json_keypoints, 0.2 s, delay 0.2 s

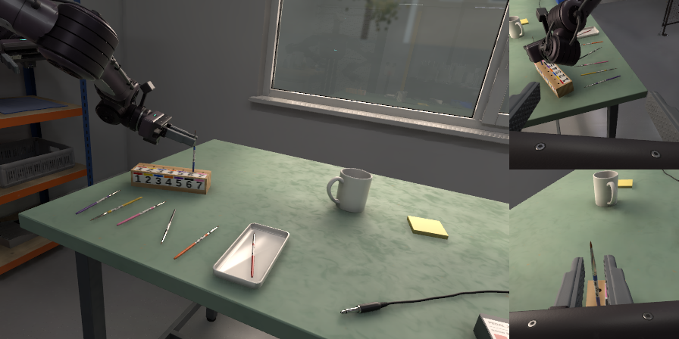R 569 -389 131, 49 -82 -31, -86 -52 1, 20. L 428 16 275, -13 -93 -33, -97 19 -13, 110. Camera -103 -964 380, 82 46 -34, 52 -85 9
{"right": {"points": [510.7, -290.9, 168.6, 586.1, -378.6, 130.9, 552.0, -399.1, 131.3]}, "left": {"points": [443.8, 128.1, 314.5, 364.4, 28.1, 266.4, 491.0, 4.0, 283.3]}}

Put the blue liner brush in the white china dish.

{"right": {"points": [510.8, -290.5, 168.7, 579.2, -382.3, 131.0, 559.4, -394.2, 131.3]}, "left": {"points": [444.0, 128.0, 314.5, 364.6, 28.0, 266.3, 491.2, 3.9, 283.3]}}
